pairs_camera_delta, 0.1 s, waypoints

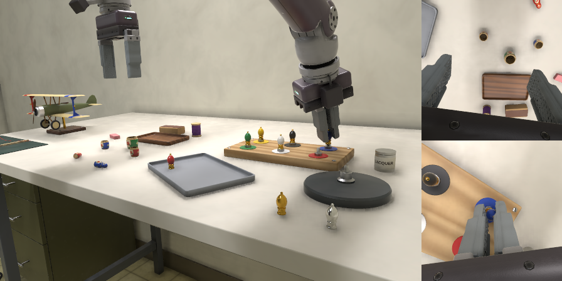R 235 -16 657, 29 83 49, 94 -34 3, 12. L -197 -150 722, 4 98 21, -71 -12 70, 94. Camera 188, -4 -98 -21

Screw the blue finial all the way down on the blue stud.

R: position x=+0 y=+2 z=+0 rotation rx=+4.9 ry=+14.4 rz=+8.2 grip=-12 | L: position x=+0 y=+0 z=+1
